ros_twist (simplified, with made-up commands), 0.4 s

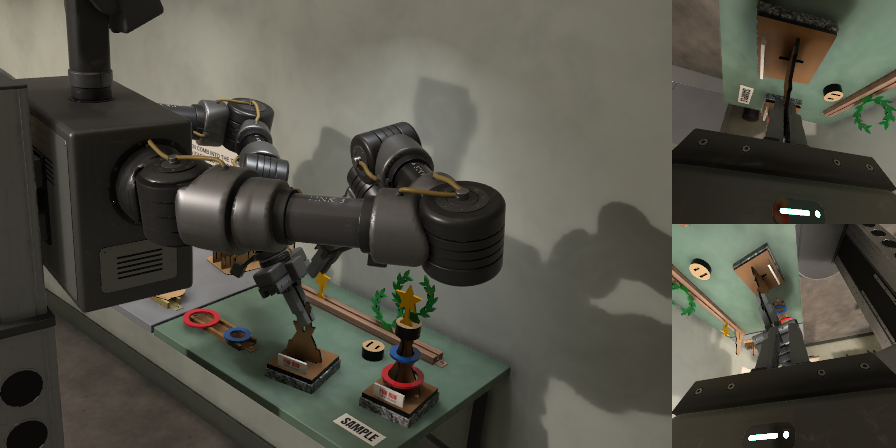R 351 -204 267, -10 51 -85, -98 -19 0, 14. L 385 -128 124, 28 -45 -85, 91 41 8, 4. Base. Camera -346 -1138 817, 57 73 -37, 80 -59 6

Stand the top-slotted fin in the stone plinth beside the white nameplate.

right_twist: {linear: {x: 0.000, y: 0.000, z: 0.000}, angular: {x: 0.00, y: 0.00, z: 0.00}}
right_gripper: {position: 0.014}
left_twist: {linear: {x: 0.018, y: 0.007, z: -0.007}, angular: {x: -0.08, y: 0.15, z: 0.00}}
left_gripper: {position: 0.000}
cmd_vel: {linear: {x: 0.000, y: 0.000}, angular: {z: 0.000}}
